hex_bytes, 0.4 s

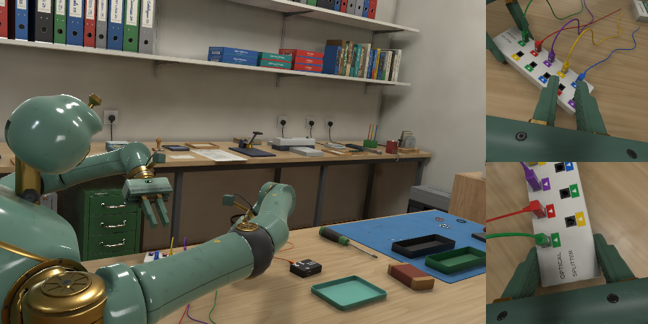R -16 448 1029, -59 81 -4, -7 0 100, 60. L -165 367 1060, 47 58 -67, -82 1 -57, 20. Camera 464, 2 19 98, 100 -10 0

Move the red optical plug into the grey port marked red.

6F488E74283956B7B07E07C38B1696AEA80E5F0D0C
